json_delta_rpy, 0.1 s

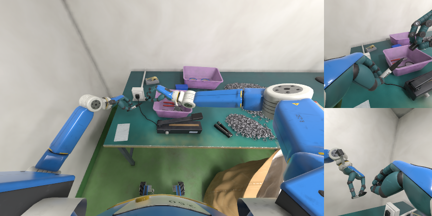R 574 73 333, 0 82 -57, 57 47 67, 4, tips 15 37 124, 22 53 124, 3 59 125. L 571 194 252, 0 -57 -82, -100 0 1, 6, tips 16 -38 122, 19 -58 124, 5 -58 123. Base. Head 0 49. Camera 132 1 754, 66 0 -75, 0 -100 0

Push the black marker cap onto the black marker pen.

{"right": {"position": {"x": -0.7, "y": 2.1, "z": -1.5}, "grip": 0.00}, "left": {"grip": 0.00}}
